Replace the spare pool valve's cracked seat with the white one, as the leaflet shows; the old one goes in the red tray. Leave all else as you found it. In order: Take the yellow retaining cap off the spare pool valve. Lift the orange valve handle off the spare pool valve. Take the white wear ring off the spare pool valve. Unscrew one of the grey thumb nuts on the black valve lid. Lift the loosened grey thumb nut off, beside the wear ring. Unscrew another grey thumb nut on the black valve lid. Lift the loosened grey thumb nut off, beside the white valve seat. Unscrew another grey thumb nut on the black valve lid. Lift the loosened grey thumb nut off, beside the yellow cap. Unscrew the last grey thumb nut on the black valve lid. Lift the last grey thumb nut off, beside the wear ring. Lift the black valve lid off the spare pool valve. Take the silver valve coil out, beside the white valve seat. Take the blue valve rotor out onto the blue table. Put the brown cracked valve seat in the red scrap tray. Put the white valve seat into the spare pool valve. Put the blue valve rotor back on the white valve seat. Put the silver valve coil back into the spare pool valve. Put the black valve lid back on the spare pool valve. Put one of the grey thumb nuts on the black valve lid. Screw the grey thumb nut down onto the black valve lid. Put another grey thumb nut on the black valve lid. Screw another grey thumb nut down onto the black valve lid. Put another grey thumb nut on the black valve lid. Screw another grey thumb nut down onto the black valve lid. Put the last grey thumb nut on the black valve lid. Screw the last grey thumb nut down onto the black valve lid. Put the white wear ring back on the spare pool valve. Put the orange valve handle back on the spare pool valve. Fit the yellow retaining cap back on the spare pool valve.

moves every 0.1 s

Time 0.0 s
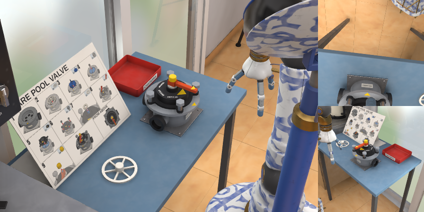C540 R573751557500600500421500439142t500418647i571541647m429541647e579657482

hold
B501498502
B504491506
B509482511
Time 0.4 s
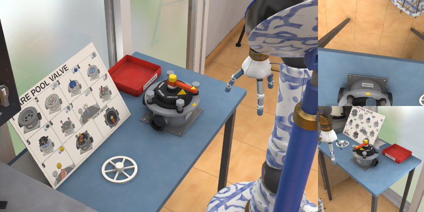C540 R573751559500600500422500438142t500418647i571541647m429541647e580657483

B513474516
B517466522
B521459527
B525452531
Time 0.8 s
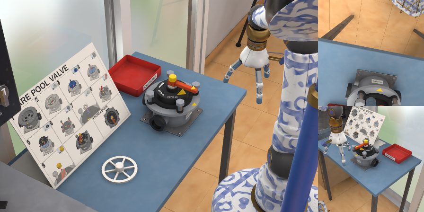C540 R573751574500600500426500433142t500418647i571541647m429541647e584657497

B527448533
B529444537
B531441539
B532439539
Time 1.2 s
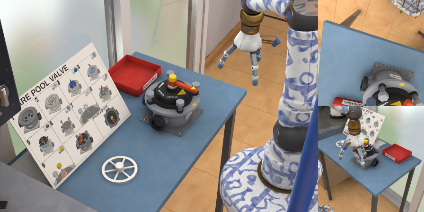C540 R571751597500600500434500425142t500418647i571541647m429541647e590657521

B532439539
B531441538
B530443537
B527448534
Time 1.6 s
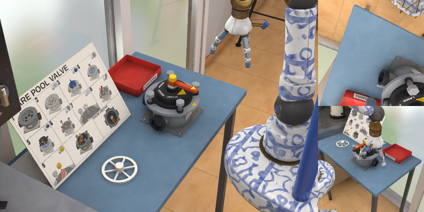C540 R566751621500600500443500418142t500418647i571541647m429541647e594657548

B525452531
B522457528
B518465523
B514473518
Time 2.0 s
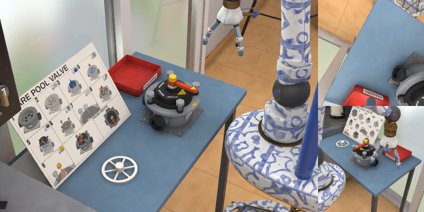C540 R560751636500600500450500413142t500418647i571541647m429541647e594657567

B510481513
B505489507
hold
hold
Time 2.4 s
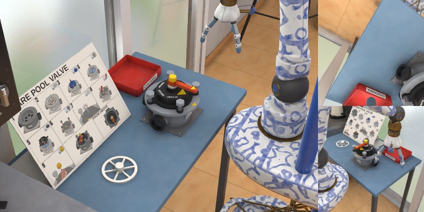C540 R559751640500600500452500412142t500418647i571541647m429541647e594657573

hold
hold
hold
R496498496t500505500i496498500m504498500
R491495491500501500500t500510500i491495500m509495500
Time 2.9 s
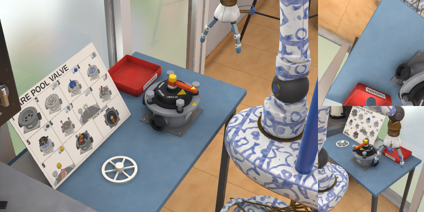C540 R558751639500600500452500413142t500420647i570540647m430540647e594657573

R486495486500503500500t500511500i490494500m510494500
R484496484500504500500t500509500i491495500m509495500
R483496484500504500500t500507500i491495500m509495500
R482496483500505500500t500505500i491495500m509495500
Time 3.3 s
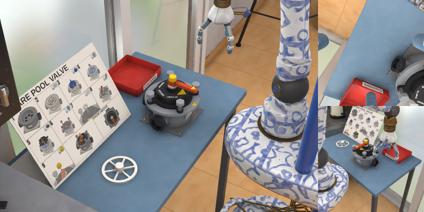C540 R552749632500600500447500415117t500433647i557533647m443533647e594656569

R482496482500506500500t500505500i491495500m509495500
R483497483499507500500t500506500i491495500m509495500
R483497483499506500500t500508500i491495500m509495500
R482497483500506501500t500508500i491494500m509494500
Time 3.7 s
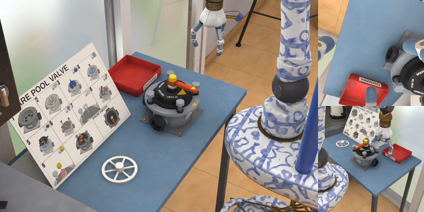C540 R544747624500600500439500421094t500441647i546527647m454527647e593656566

R482497482500506501500t500508500i490494500m510494500
R483497483500506500500t500508500i490494500m510494500
R483498484499507500500t500508500i496498500m505498500
R482498483499507500500t500509500i495497500m505497500
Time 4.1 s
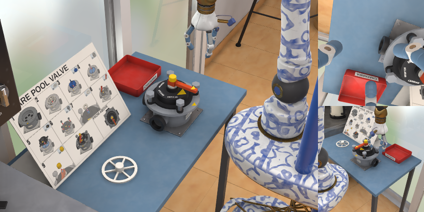C540 R536746617500600500432500427071t500451647i536520647m465520647e593655565

R482498482500506500500t500512500
R482498482500506500500t500505499i491495498m509495498
R482497483500506500500t500519495i474485490m526485490
R482497483500506500500t500504499i497498499m503498499
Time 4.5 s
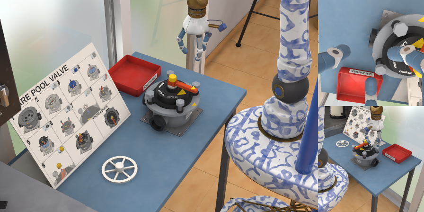C540 R529745609501600500425501434045t500464646i524514644m476514644e591656564

R482498483499506501500t500499501i508505502m492505502
R483499483499506501500
R483498483500507500500
R482498483500507500500
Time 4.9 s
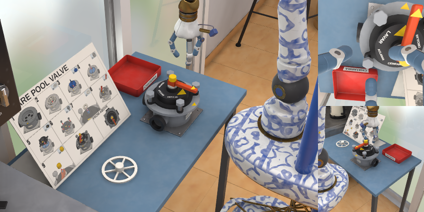C540 R521744601500600500419500442056t500464647i531518646m469518646e589656564

R482499483500506500500
R482499483500505500500
R482499482500504501500
R483500483499503501500
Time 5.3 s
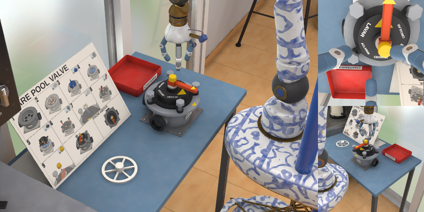C540 R513744593500600500414500448057t500463647i532518646m469518646e586657565

R486500486499502500500
R489501489500502500500
R494502494
R498500498
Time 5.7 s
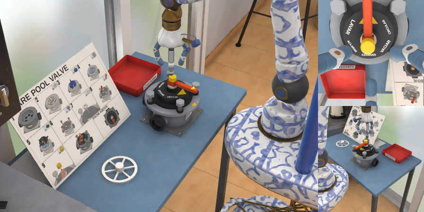C540 R509744588500600500413500451057t500463647i532518646m469518646e583657566

hold
hold
R501504501t500503500i498499500m502499500
R501508501t500508500i493496500m507496500
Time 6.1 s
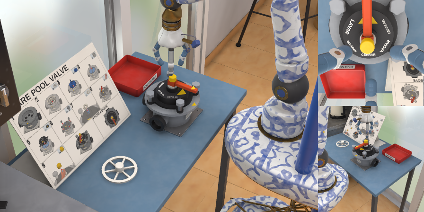C540 R509745588500600500413500451056t500464647i531518646m469518646e583657566

R502509501t500503499i497498499m503498499
R503509502t500511496i485491495m515491495
R503509502t500504500i497498500m503498500
R502509501i499499502m501499502
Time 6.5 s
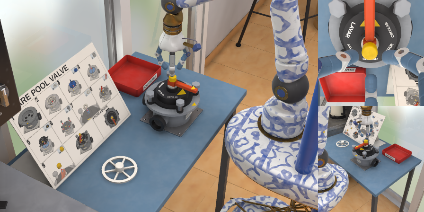C540 R510749589500600500413500451033t500474644i521512644m479512644e583657567

R501509501t500497502i502501502m498501502
R501509501t500510496i486492494m514492494
R500509500t500501500i499500500m500500501
R500509500t500505499i494497498m506497498
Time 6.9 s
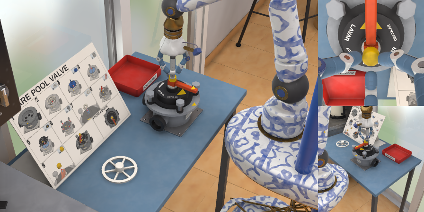C540 R510753589500600500413500451023t500478644i516509643m484509644e582658568

R500509500t500497502i504502503m497502503
R500508500t500501501i500500502m501499501
R500505500t500502502i502501502m501499502
Rt500503501i502501501m503498501
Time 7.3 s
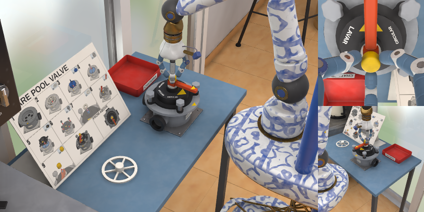C540 R510756589500600500413500451027t500478646i519511646m483510646e580658569

Rt500504500m504498500
Rt500506500m505497500
Rt500505498i494496498m507496497
Rt500511494i485491492m515491491
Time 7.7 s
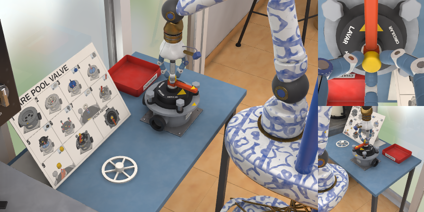C540 R510756589500600500413500451022t500481647i518510646m485509647e581658569

R500500499t500515491i480489489m520488486
Rt500518491i479488488m522487485
Rt500518490i478488487m523486484
hold
R501498499t500518491
hold
Rt500519490i478487486m525486483
Rt500521488i475485483m528485479
Rt500524486i472484480m530484476
Rt500525486i471483479m532483475
hold
R500497499
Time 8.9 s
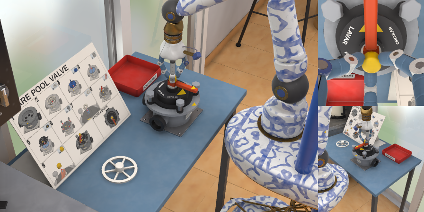C540 R510757589500600500413500451019t500482646i516510645m486507646e581658569

R500495499
R500494499
R500495500t500522487i473484481m529485478
R500496500t500516492i479487488m523488485
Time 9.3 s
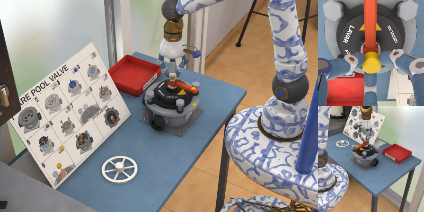C540 R510755589500600500413500451019t500483645i517510645m486507646e581658568

R501495500
R500494500i478487487
R500494500
R500494500
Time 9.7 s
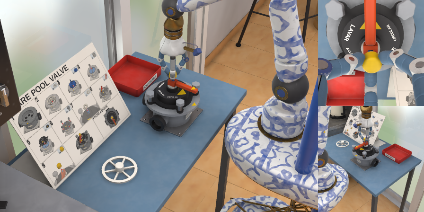C540 R510752589500600500413500451019t500483645i518509646m487507646e582658568

R500495500
hold
hold
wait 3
R500501501
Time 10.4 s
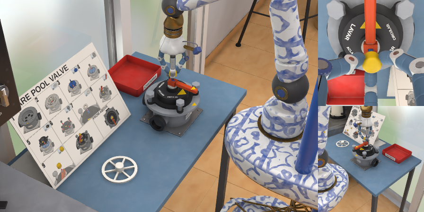C540 R510751589500600500413500451019t500483645i518509646m487507646e582658567

Ri477488486
hold
hold
R501498495t500513494i480490489m519490488
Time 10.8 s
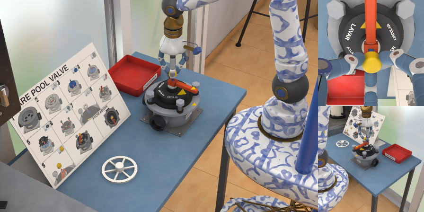C540 R510752589500600500413500451019t500483645i517510646m487507646e582658568

R502497490t500511495i482491491m517491490
R503497483t500510496i484492492m515492492
R503499475t500509496i486493493m514493492
R505502465i487494493m513494493
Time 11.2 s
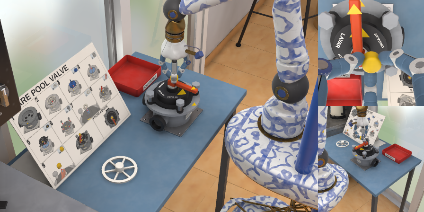C540 R512751580500600500413500451020t500482646i517510646m486507646e584657564

R506506457t500508496i487494494
R507511453
R507516453
R506521456t500509496i486493493m515494492
